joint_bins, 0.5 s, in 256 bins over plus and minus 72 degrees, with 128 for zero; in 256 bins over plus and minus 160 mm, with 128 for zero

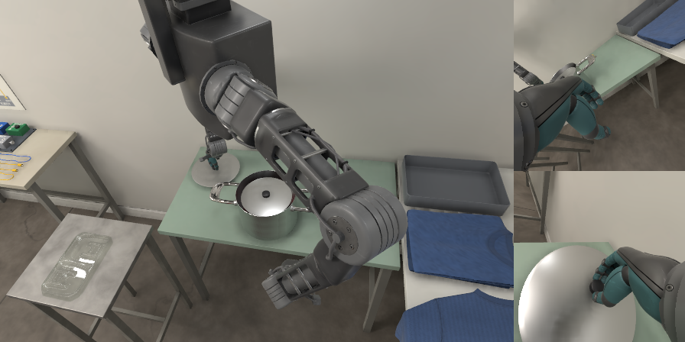R joints -35 40 -50 78 -21 -64 173, -48 -415 31, 1 1 -100, -10 -100 -1, 22, tips 11 28 124, 25 64 125, 6 66 125, -10 43 56. L joints -45 86 -30 113 -85 39 49, 36 391 217, 1 2 -100, 71 71 2, 47, tips 15 -16 124, 24 -78 125, 7 -78 125, -10 -41 66. Torso joints 687. Base. Camera 285 768 1171, -30 -64 -71, -85 52 -11

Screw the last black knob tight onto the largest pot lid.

127 127 131 128 127 129 126 71 119 103 136 130 141 131 128 141 133 128 128 128 128 128 128 128 128 128 128 125 128 128 128 128 128 128 128 128 128 128 128 128 129 128 128 128
